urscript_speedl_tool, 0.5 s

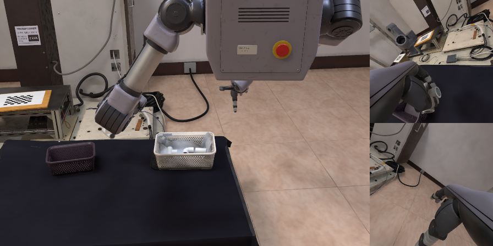R 219 782 1830, 1 96 27, 6 -27 96, 96, tips 15 -12 123, 26 105 124, 5 106 125, -16 106 122, -40 102 103. L -307 769 1537, 1 100 0, 74 -1 -67, 10, tips 13 -29 125, 22 -63 126, 5 -44 68, -12 -42 60, -27 -38 54. Base. Camera 1210, -1 44 90, 100 2 0

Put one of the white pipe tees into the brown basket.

speedl(in_tool([0.000, 0.000, 0.000, 0.00, 0.00, 0.00]), a=5) # right
rq_move(0) # right
set_thumb([0.000, 0.000, 0.000]) # right
set_index([0.000, 0.000, 0.000]) # right
set_middle([0.000, 0.000, 0.000]) # right
set_ring([0.000, 0.000, 0.000]) # right
set_little([0.000, 0.000, 0.000]) # right
speedl(in_tool([-0.201, -0.130, -0.009, 0.01, 0.00, -0.50]), a=5) # left
rq_move(255) # left
set_thumb([0.000, 0.000, 0.000]) # left
set_index([0.000, 0.000, 0.000]) # left
set_middle([0.000, 0.000, 0.000]) # left
set_ring([0.000, 0.000, 0.000]) # left
set_little([0.000, 0.000, 0.000]) # left
set_base([0.000, 0.000, 0.000])
